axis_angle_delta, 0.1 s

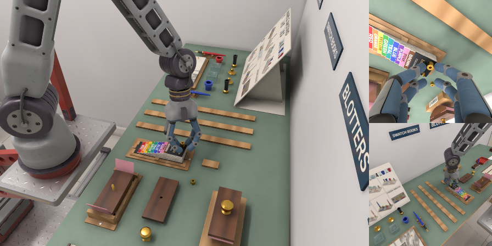R 672 132 911, 14 -23 -96, 87 49 0, 15, tips 19 -16 147, 18 16 147, -18 15 146, -18 -15 146. Base. Camera 845 -433 1498, -22 73 -65, 96 29 0

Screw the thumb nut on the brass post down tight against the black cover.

position: 0.1 0.1 0.0; rotation: 0.00 0.00 1.00 5.7; gripper: 1.6; thumb: 0.0 0.0 0.0; index: 0.0 0.0 0.0; middle: 0.0 0.0 0.0; ring: 0.0 0.0 0.0
base: 0.0 0.0 0.0
